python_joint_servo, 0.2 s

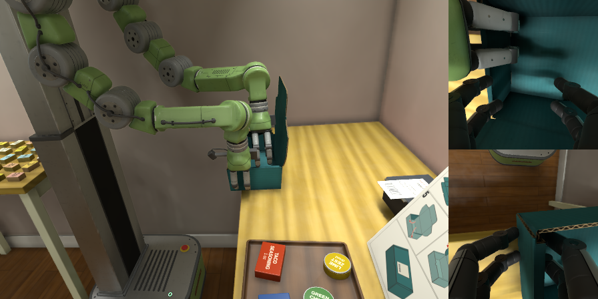R joints -3 -3 35 56 159 105 57, 492 -127 25, 0 21 -98, -3 98 21, 7, tips 18 -12 143, 18 11 144, -18 11 144, -18 -11 144. L joints -24 28 6 59 160 103 85, 559 -70 84, 4 -24 -97, -5 97 -25, 80, tips 18 48 146, 18 -48 147, -18 -37 146, -18 48 146. Torso joints 806. Base. Camera 575 -867 521, -15 88 -44, 99 12 -10
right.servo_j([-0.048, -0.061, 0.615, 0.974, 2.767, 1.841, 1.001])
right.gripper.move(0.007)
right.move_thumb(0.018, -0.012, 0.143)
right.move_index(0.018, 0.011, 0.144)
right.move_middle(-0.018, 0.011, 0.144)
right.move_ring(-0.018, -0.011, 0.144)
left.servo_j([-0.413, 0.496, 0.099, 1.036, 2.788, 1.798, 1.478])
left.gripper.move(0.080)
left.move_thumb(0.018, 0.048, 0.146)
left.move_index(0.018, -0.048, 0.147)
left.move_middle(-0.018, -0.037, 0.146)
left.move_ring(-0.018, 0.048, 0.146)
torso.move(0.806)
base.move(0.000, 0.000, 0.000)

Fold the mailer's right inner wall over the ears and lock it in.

right.servo_j([-0.048, -0.059, 0.613, 0.970, 2.767, 1.839, 1.001])
right.gripper.move(0.000)
right.move_thumb(0.018, -0.009, 0.143)
right.move_index(0.019, 0.007, 0.142)
right.move_middle(-0.017, 0.005, 0.141)
right.move_ring(-0.017, -0.010, 0.144)
left.servo_j([-0.437, 0.510, 0.112, 1.026, 2.714, 1.845, 1.483])
left.gripper.move(0.057)
left.move_thumb(0.018, 0.049, 0.146)
left.move_index(0.018, -0.025, 0.148)
left.move_middle(-0.018, -0.042, 0.146)
left.move_ring(-0.018, 0.048, 0.147)
